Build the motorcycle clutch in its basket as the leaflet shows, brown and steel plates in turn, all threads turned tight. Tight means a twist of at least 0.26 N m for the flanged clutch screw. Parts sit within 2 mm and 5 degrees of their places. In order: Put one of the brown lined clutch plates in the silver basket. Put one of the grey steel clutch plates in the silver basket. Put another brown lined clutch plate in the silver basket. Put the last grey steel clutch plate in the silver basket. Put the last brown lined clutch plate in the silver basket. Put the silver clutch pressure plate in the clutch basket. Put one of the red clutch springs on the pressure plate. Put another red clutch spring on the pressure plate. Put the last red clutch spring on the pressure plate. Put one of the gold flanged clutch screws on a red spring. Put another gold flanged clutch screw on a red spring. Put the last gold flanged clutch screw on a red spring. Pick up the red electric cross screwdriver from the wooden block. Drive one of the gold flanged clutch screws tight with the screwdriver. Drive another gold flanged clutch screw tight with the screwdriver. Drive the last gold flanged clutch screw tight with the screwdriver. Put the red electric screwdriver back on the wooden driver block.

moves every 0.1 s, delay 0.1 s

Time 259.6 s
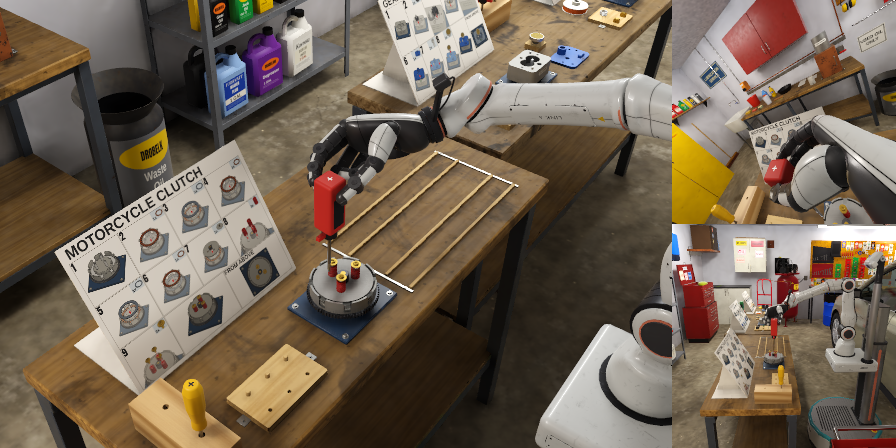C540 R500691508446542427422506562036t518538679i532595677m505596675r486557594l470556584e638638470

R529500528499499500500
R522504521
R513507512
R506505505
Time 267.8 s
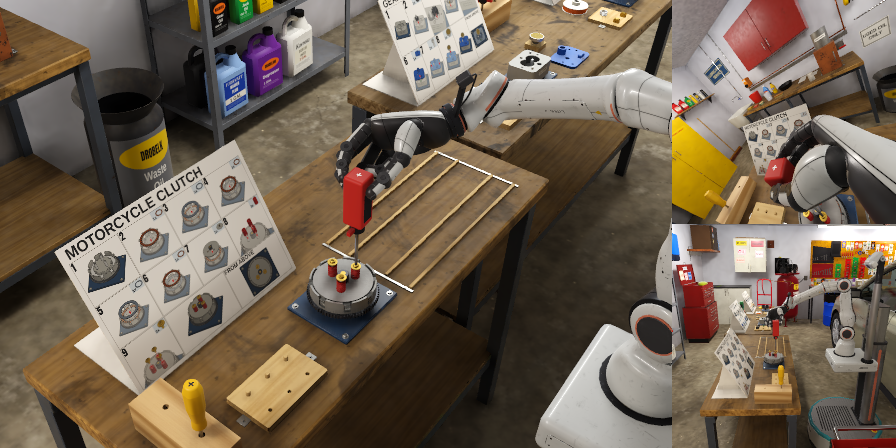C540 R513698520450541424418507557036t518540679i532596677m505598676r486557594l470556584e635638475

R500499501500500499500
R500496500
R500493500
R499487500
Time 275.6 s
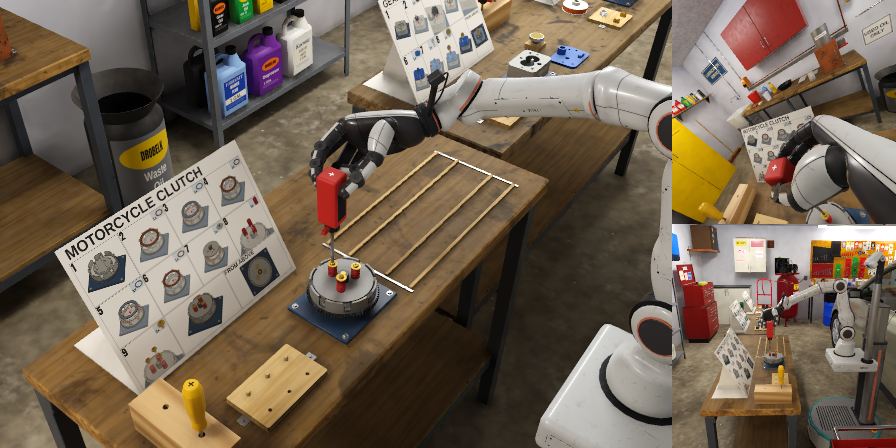C540 R501698521450541424419508558036t517540679i533596677m505599676r486557594l470556584e629640480

R500500500500499500500
R501499500
R501498500
R501495500
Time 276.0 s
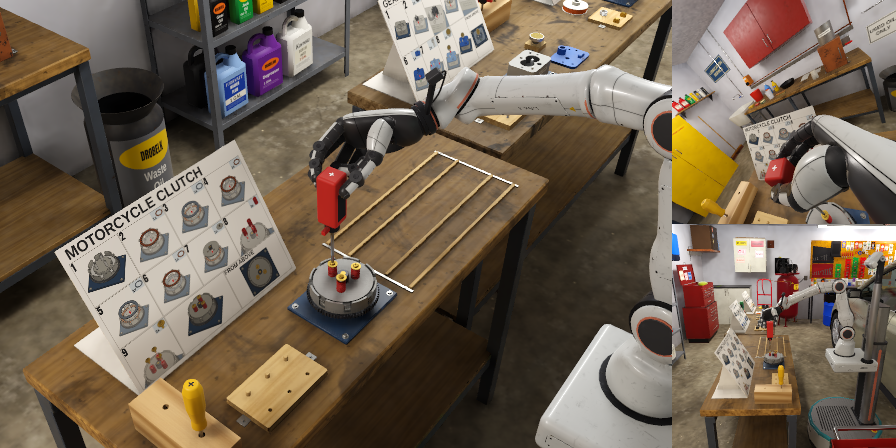C540 R501698521452541423417508556036t517540679i532596677m505598676r486557594l470556584e628640481

R502489499
R503483497
R509481486499503501500
R514490477499505501500
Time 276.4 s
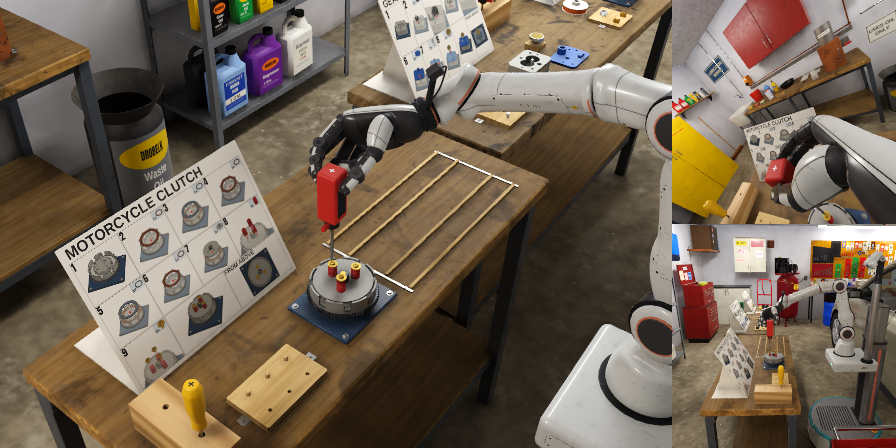C540 R501695520451541423418508556036t516539679i532595677m505598676r486557594l470556584e629640479

R513498477499504501500
R509504485499503500500
R505505494
hold
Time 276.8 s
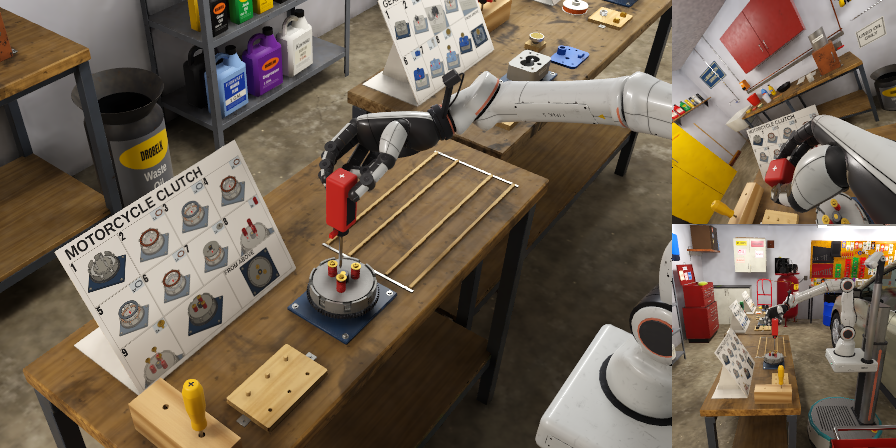C540 R505693512446540426421509561036t516539679i532595677m505598675r486557594l470556584e638638470

R501499500
hold
hold
R501501499
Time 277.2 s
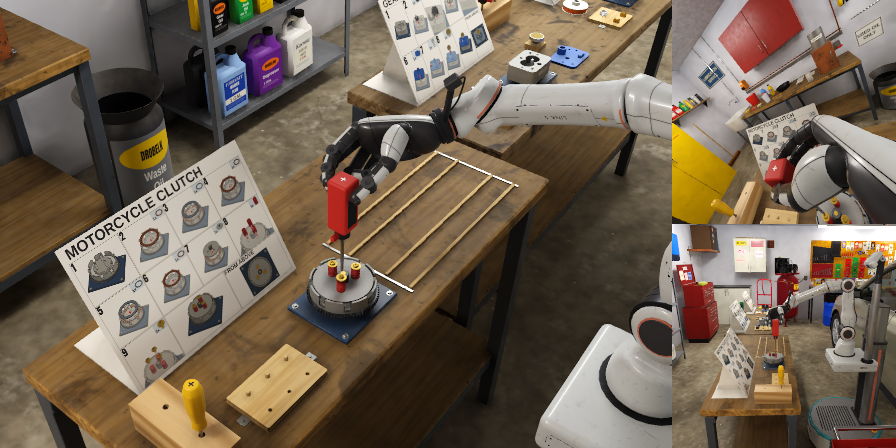C540 R506694511446540426422509561036t516539679i532595677m505598675r486557594l470556584e638638470

R500503497
R500504498
R501503499
R501502500
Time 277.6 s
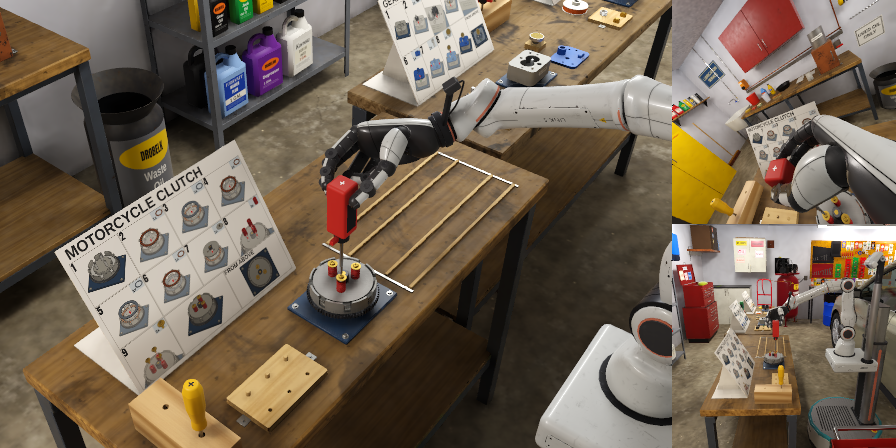C540 R505696511446540425421509561036t516539679i532595677m505598675r486557594l470556584e638638470

R501502500
hold
R502500500
hold
hold
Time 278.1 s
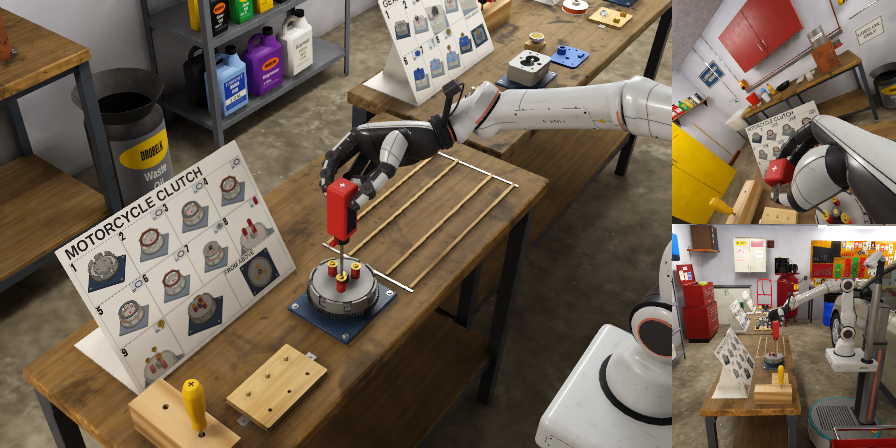C540 R505697511446540425421509561036t517539679i532595677m505598675r486557594l470556584e637638471

hold
R501502500
R501503500
R501504500
R501505500
hold
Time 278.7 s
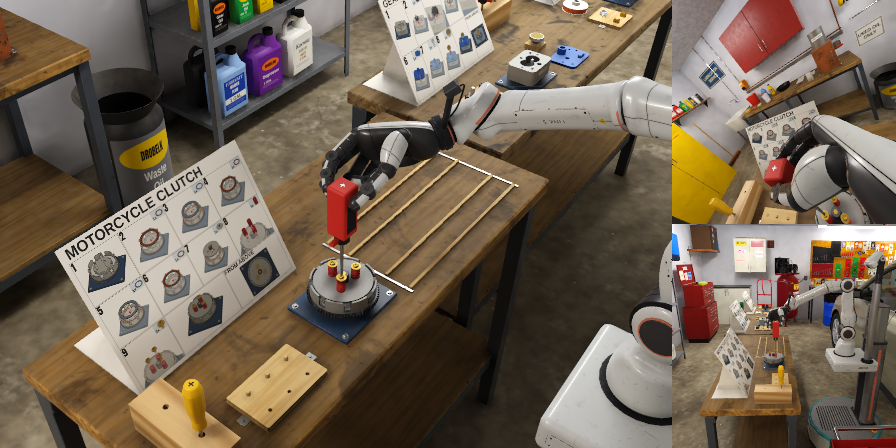C540 R505697511446539425421508561036t518539679i532595677m505597675r486557594l470556584e637638471

R501505499
hold
R501505499
R501505500
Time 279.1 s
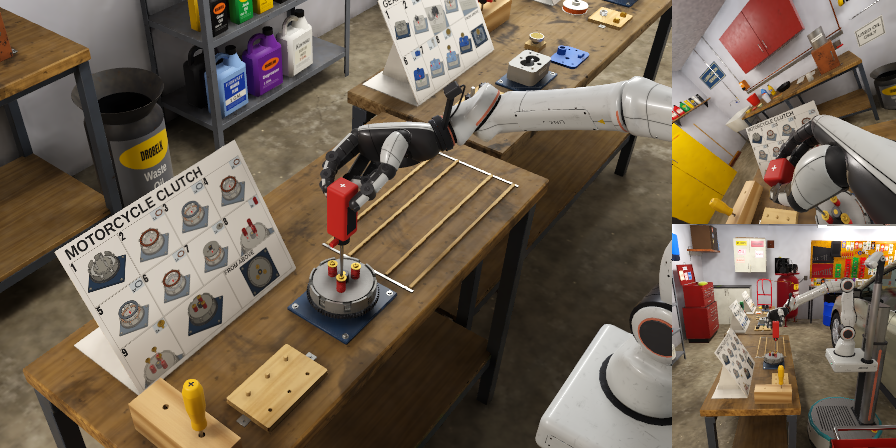C540 R505697511446539426421508561036t518539679i532595677m505597675r486557594l470556584e637638471

R501505500
hold
hold
R501505499
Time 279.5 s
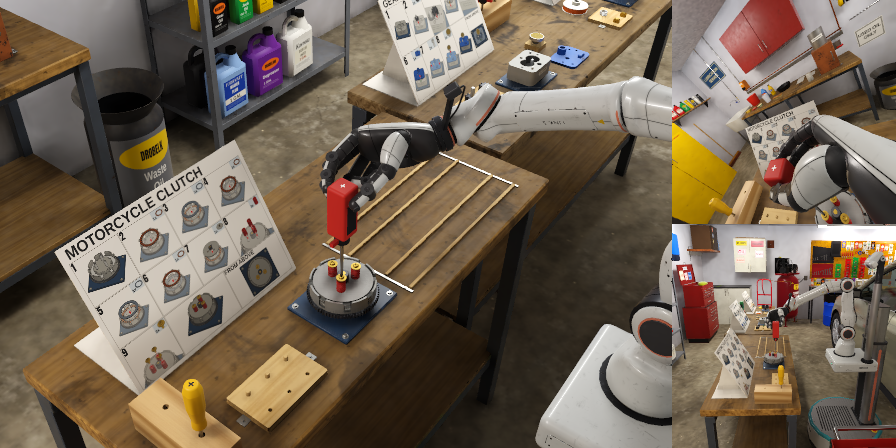C540 R505697511446539426421508561036t518539679i532595677m505597675r486557594l470556584e637638471

R501506499
hold
hold
hold
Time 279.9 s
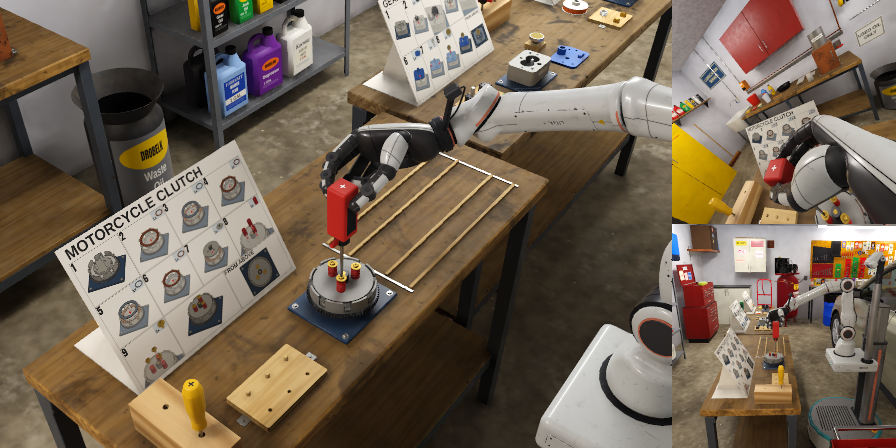C540 R505698511446539426421508561036t518539679i532595677m505597675r486557594l470556584e637638471

hold
R501506499
hold
R501506500
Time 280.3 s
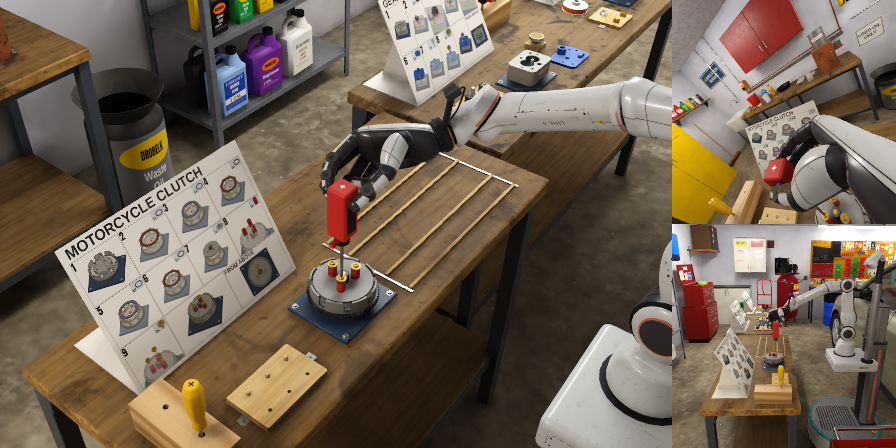C540 R505698511446539426421508561036t518539679i532595677m505597675r486557594l470556584e637638471

hold
R501506499
R501506499
hold
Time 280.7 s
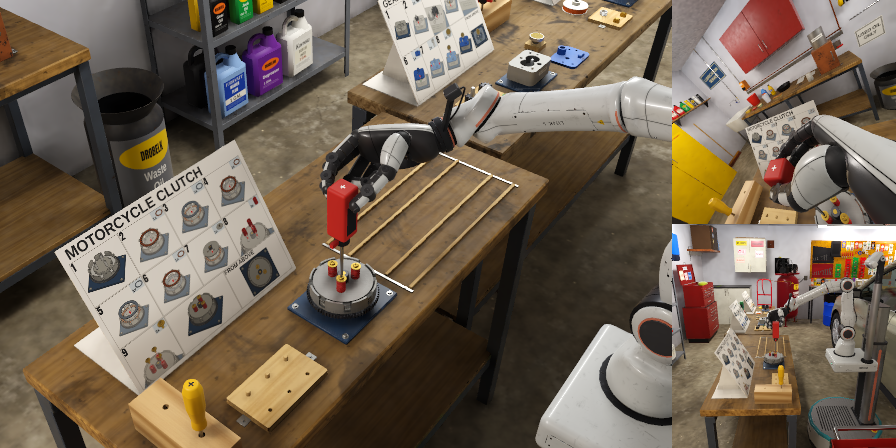C540 R505698511446539426421508561036t518539679i532595677m505597675r486557594l470556584e637638471

hold
R501507499
hold
hold
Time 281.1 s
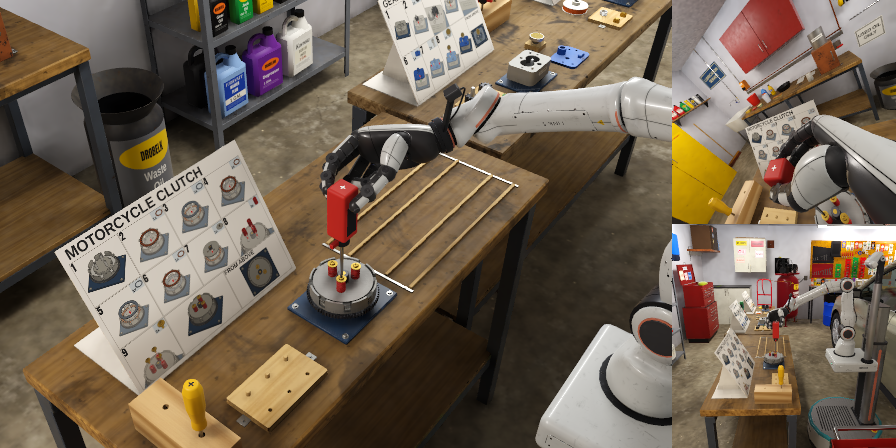C540 R505698511446539426421508561036t518539679i532595677m505597675r486557594l470556584e637638471

hold
hold
hold
hold
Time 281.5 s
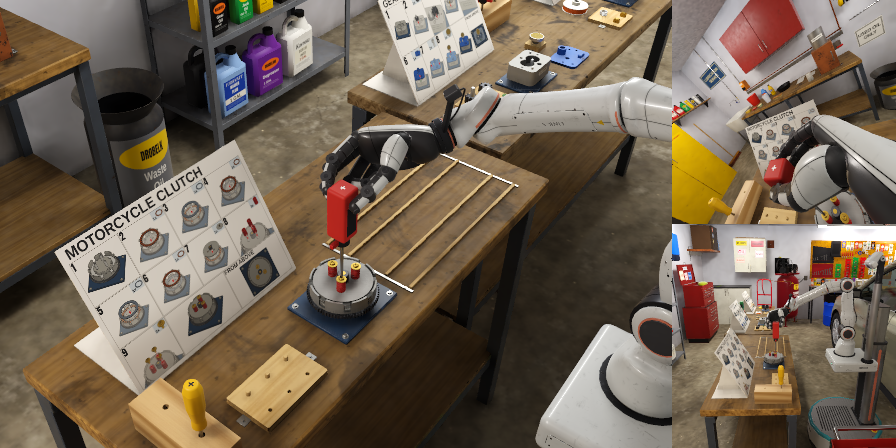C540 R506698511446539426421508561036t518539679i533595677m505597675r486557594l470556584e637638471

hold
hold
hold
hold
